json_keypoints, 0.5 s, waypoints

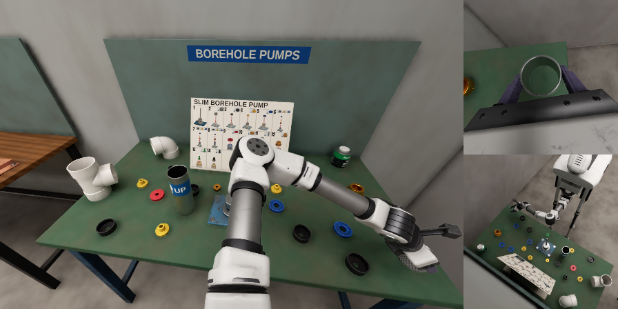R 547 -502 120, 10 -71 -70, -99 -13 -1, 75. Base. Head 5 36. Camera 257 8 648, 80 7 -59, 9 -100 0
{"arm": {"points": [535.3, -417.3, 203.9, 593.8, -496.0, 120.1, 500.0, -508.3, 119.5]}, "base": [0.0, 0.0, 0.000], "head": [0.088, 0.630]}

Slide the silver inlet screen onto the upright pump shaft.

{"arm": {"points": [568.7, -253.6, 274.5, 642.9, -314.8, 190.6, 562.9, -348.9, 189.8]}, "base": [-0.2, 0.1, 0.000]}
